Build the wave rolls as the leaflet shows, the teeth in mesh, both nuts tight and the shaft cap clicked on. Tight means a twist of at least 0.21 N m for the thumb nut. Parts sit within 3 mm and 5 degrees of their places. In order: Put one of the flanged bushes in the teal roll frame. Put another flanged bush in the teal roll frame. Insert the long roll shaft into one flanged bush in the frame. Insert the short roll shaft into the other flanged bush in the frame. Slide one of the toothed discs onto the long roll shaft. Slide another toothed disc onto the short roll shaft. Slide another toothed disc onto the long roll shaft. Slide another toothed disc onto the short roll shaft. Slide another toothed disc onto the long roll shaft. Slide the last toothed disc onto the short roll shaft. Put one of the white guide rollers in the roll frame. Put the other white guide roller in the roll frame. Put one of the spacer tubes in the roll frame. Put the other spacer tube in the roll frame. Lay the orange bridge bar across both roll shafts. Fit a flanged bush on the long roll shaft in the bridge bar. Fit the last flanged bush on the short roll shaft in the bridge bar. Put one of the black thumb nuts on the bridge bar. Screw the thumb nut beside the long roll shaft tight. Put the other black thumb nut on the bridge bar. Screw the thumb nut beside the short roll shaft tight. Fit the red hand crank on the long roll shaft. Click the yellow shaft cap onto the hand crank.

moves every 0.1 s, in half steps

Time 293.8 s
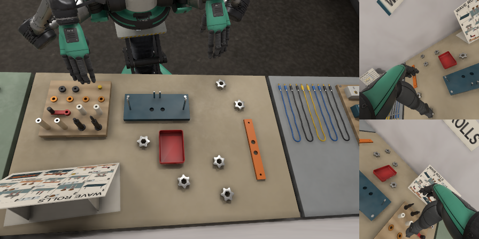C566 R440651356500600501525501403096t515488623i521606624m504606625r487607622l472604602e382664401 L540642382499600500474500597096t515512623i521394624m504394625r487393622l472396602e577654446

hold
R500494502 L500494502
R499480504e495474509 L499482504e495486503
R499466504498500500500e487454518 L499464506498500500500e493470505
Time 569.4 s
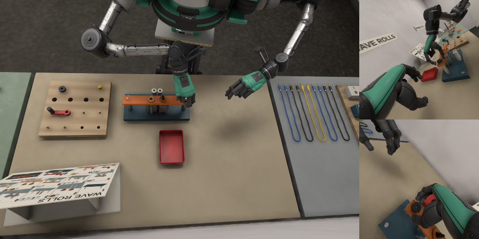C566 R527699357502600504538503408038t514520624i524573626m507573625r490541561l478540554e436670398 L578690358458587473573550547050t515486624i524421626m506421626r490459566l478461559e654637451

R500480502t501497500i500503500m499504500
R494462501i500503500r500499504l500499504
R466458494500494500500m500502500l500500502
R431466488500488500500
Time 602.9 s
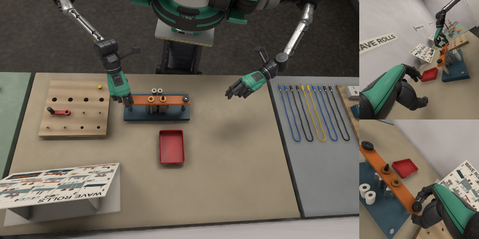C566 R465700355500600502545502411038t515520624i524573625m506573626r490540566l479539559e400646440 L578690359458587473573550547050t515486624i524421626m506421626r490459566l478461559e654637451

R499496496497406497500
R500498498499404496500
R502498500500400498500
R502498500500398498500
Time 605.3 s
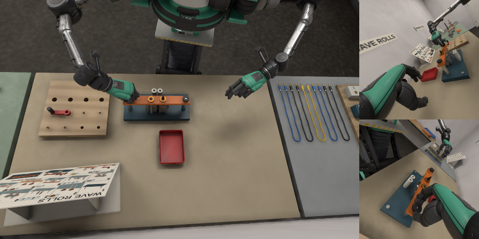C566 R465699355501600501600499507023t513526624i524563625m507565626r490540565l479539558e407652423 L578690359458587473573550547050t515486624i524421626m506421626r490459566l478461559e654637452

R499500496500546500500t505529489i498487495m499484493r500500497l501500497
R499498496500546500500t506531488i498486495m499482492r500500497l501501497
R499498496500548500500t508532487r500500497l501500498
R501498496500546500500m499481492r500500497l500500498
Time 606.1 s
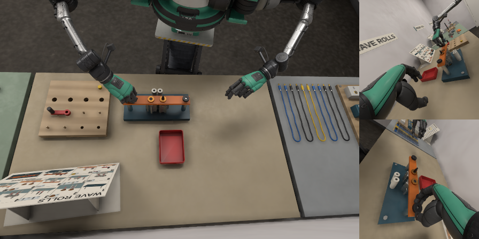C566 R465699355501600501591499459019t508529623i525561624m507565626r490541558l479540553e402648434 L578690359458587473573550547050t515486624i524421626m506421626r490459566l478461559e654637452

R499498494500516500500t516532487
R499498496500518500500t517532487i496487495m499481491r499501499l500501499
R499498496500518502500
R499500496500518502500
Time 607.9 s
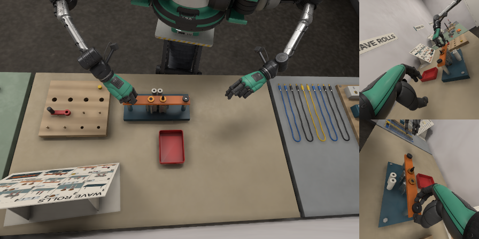C566 R465699355501600502587500451032t511522624i525568625m505570626r490542556l478542551e401648436 L578690358458587473573550547050t515486624i524421626m506421626r490459566l478461559e654637452

Rt503499500r500499505l501497505
Rm501501500l501498506
R500498500t501499500i499502500m501502500r500500502
R500484500r500500502l500500503
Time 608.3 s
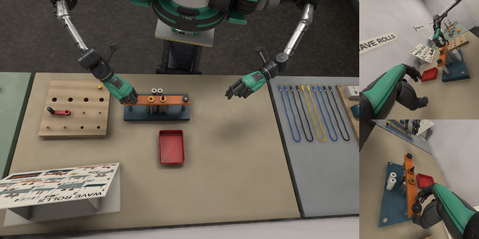C566 R465699355501600502587500451037t514521624i524572625m506573625r490541562l479539557e401648436 L578690358458587473573550547050t515486624i524421626m506421626r490459566l478461559e654637452

R498466500r500500502
R479460497498510500500r500500502l500500502
R453464495498520500500r500500502
R431480494499530502500r500500502
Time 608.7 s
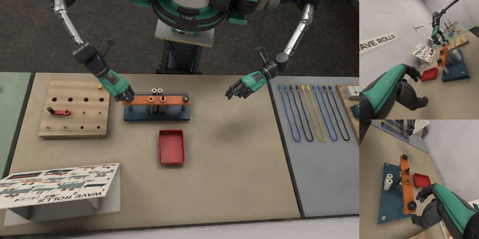C566 R461692354501600501583499445040t514519624i523574625m506574625r490541565l479539560e400645439 L578690358458587473573550547050t515486624i524421626m506421626r490459566l478461559e654637452

R418496493499534502500
R412506493497536503500
R411510491497536503500
R413514490497538503500
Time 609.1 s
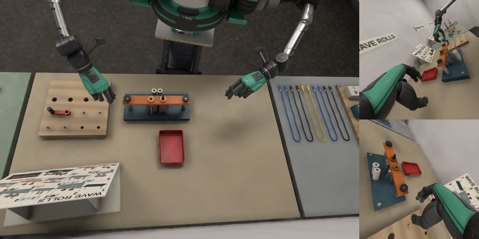C566 R443692352499600499567500426040t514519624i523574625m506574625r490541566l479539560e399640448 L578690358458587473573550547050t515486624i524421626m506421626r490459566l478461559e654637452

R413520490499538502500
R414522492499538504500
R412524493499536504500
R413526490497536505500
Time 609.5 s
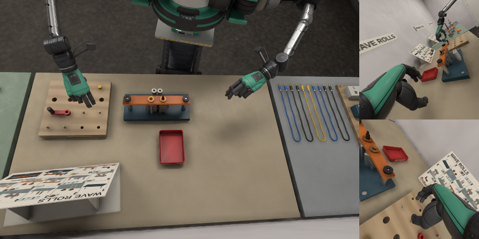C566 R425697351497600498545500410040t514519624i523574625m506574625r490541566l479539560e399637454 L578690358458587473573550547050t515486624i524421626m506421626r490459566l478461559e654637452

R413532490497536505500
R413538490499538504500
R413542490499538504500
R426546491499532504500
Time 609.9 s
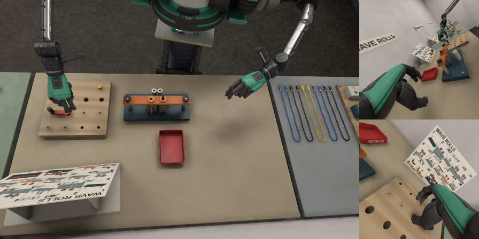C566 R406704349494600499519500402040t514519624i523574625m506574625r490541566l479539560e399637454 L578690358458587473573550547050t515486624i524421626m506421626r490459566l478461559e654637452

R438548492499526504500
R460546495501518504500
R477538497500510502500
R492524500
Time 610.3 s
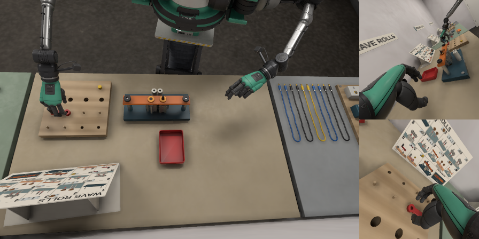C566 R397714348492600500505501400040t514519624i523574625m506574625r490541566l479539560e399640452 L578690358458587473573550547050t515486624i524421626m506421626r490459566l478461559e654637452

hold
hold
hold
hold
R501506494500502500500
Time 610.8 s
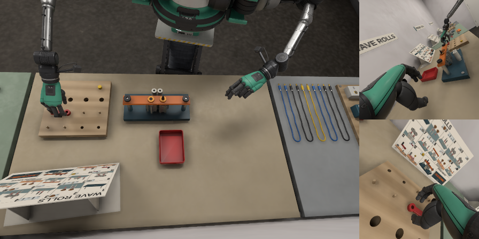C566 R396715348492600500505500400040t514519624i523574625m506574625r490541566l479539560e399640452 L578690358458587473573550547050t515486624i524421626m506421626r490459566l478461559e654637452

R502512489
R502524491
R500532498
R500530500
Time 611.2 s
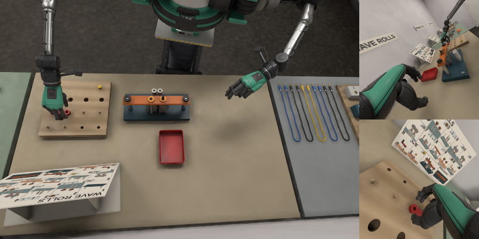C566 R397719346492600500504500400040t514519624i523574625m506574625r490541566l479539560e399643449 L578690358458587473573550547050t515486624i524421626m506421626r490459566l478461559e654637452

R500522500
hold
R500504500
hold
hold
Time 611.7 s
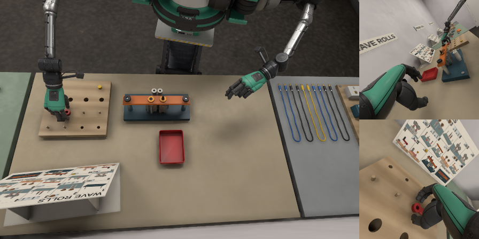C566 R397723346492600500504500400040t514519624i523574625m506574625r490541566l479539560e399644449 L578690358458587473573550547050t515486624i524421626m506421626r490459566l478461559e654637452

Rt501502500i500498500m500498500
R500500500t501504500i500496500m500496500
Rm500496500
Rt500504500i500496500m500496500
Rt500503500i500497500m500496500
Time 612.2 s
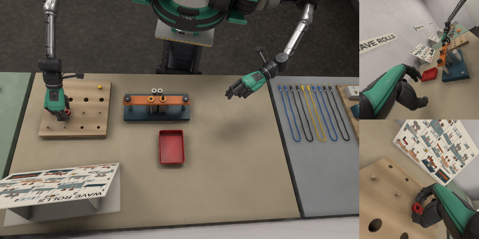C566 R397723346492600500504500400031t515524624i523569625m506569625r490541566l479539560e399644449 L578690358458587473573550547050t515486624i524421626m506421626r490459566l478461559e654637452

Rt500503500i500497500m500496500
Rt500503500i500497500m500496500
Rt500503500i500497500m500496500
Rt500503500i500496500m500496500
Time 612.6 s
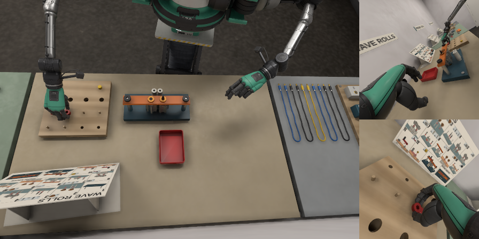C566 R397723346492600500504500400024t515527624i523565625m506565625r490541566l479539560e399644449 L578690358458587473573550547050t515486624i524421626m506421626r490459566l478461559e654637452

Rt500504500m500496500
Rt500499500i500496500m500501500
Rt500504499i500499500m500498499
Rt501512497i499496499m500494498r500500498l500501498
Rt502521494i499493497m500490496r500500497l501500497
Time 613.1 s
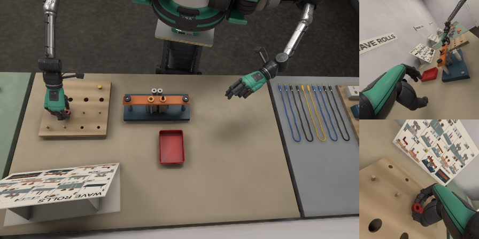C566 R397723346492600500504500400021t515527624i523564625m506563625r490541565l479539560e399644449 L578690358458587473573550547050t515486624i524421626m506421626r490459566l478461559e654637452

Rt502521494i499491497l501500497
Rt501521494i499490497m499489496r500500497l501501497
R500496500r500500497l501500497
R502480501500498500500l500500498
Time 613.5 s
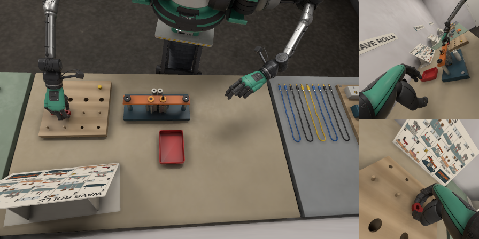C566 R397723346492600500504500400019t515529624i524563625m506563625r490541561l479540556e399644449 L578690358458587473573550547050t515486624i524421626m506421626r490459566l478461559e654637452

R509460502498494500500r500500497l500500498
R525442502498480500500
R545432506500464500500r500501497l500501498
R561434506502448500500
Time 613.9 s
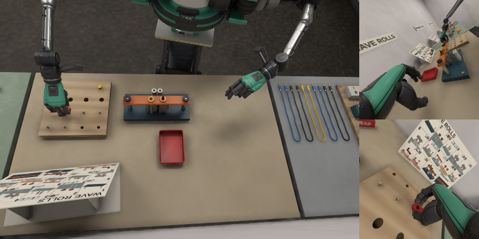C566 R402712347491600498518500402019t515529624i524563625m506563625r491541558l479540553e399640452 L578690358458587473573550547050t515486624i524421626m506421626r490459566l478461559e654637452

R570442508502440500500
R574452507500436500500t502520493r499501499l500501498
R576460506500436500500
R576464506501436498500
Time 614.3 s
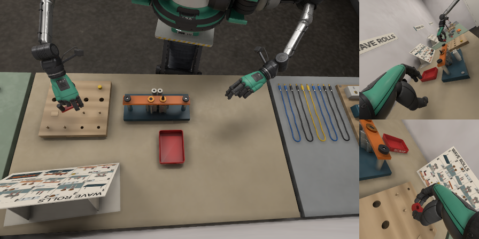C566 R416702348492600495558500418019t515529624i524563625m506563625r490542557l478541551e399639451 L578690358458587473573550547050t515486624i524421626m506421626r490459566l478461559e654637452

R576468508501436498500m500489495r500501499
R576472508500434500500e503514462
R574474507500436500500e505514453
R574476507502436500500
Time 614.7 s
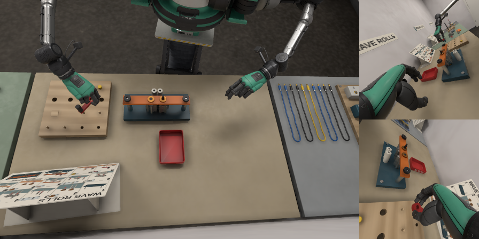C566 R432695349495600492588501452019t516529624i524563625m506563625r490543556l478541551e399642444 L578690358458587473573550547050t515486624i524421626m506421626r490459566l478461559e654637451

R574480507502436500500
R576480506502436500500
R576482506502436500500
R574484507502436500500
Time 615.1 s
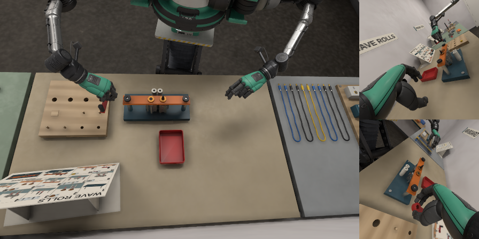C566 R447692351499600492600501497019t516529624i524563625m506563625r490543556l478541551e402647432 L578690358458587473573550547050t515486624i524421626m506421626r490459566l478461559e654637451

R571484505500438500500
R573484505500438500500
R574486507500438500500e536508427
R574488507502436501500
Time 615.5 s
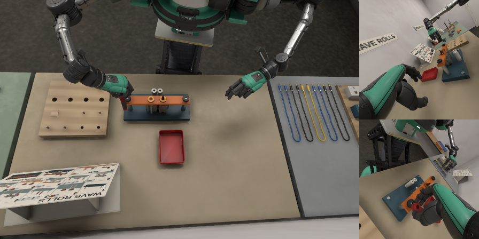C566 R463689352503600492591501541019t516529624i524563625m506563625r490543556l478541551e409651417 L578690358458587473573550547050t515486624i524421626m506421626r490459566l478461559e654637452

R572490507500436502500
R573490505500438500500
R573492505500438500500
R574494507500438502500e560488434
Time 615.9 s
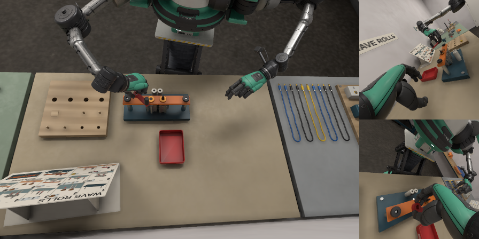C566 R478687354506600494564501577019t516529624i524563625m506563625r490543556l478541551e420652403 L578690358458587473573550547050t515486624i524421626m506421626r490459566l478461559e654637452

R574496507500438502500e559466436
R574498507500438500500e558450441
R569502506502440500500e564448443
R563502505500446500500e561450454
